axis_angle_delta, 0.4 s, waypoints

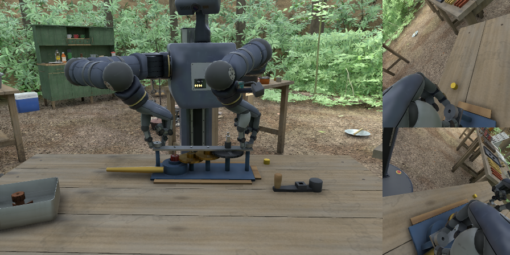R 519 -233 96, 0 1 -100, -39 92 1, 10, tips 15 28 125, 15 64 126, 6 43 74, -10 40 66, -22 39 60. L 570 18 96, -1 1 -100, 53 -85 -1, 11, tips 14 -28 125, 15 -64 126, 6 -43 74, -10 -40 66, -22 -39 59. Base. Camera 1305 -274 360, -95 17 -27, 18 98 -1

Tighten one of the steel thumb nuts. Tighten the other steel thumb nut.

right position: 0.0 0.0 0.0; rotation: -0.02 0.00 -1.00 35.5; gripper: 0.0; thumb: 0.1 1.7 -0.6; index: 0.2 -1.7 -0.6; middle: 0.0 0.0 -0.5; ring: 0.0 0.0 -0.5; little: 0.2 0.0 -0.5
left position: 0.0 0.0 0.0; rotation: -0.01 0.00 -1.00 35.4; gripper: 0.0; thumb: 0.2 -1.4 -0.5; index: 0.2 1.2 -0.5; middle: 0.0 0.0 -0.4; ring: 0.0 0.0 -0.3; little: 0.2 0.0 -0.4
base: 0.0 0.0 0.0
